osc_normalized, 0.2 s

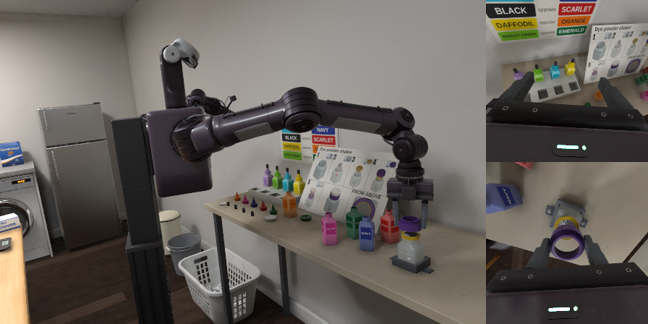R 612 -423 134, 0 0 -100, 68 -74 0, 56. L 409 356 365, 79 -10 -61, -6 -99 9, 110. Base. Camera -37 -1143 509, 25 95 -18, 96 -27 -9

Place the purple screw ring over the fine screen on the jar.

[0.008, 0.005, -0.008, 0.000, 0.000, 0.000, 0.17, 0.000, 0.000, 0.000, 0.000, 0.000, 0.000, -1.00, 0.000, 0.000, 0.000]
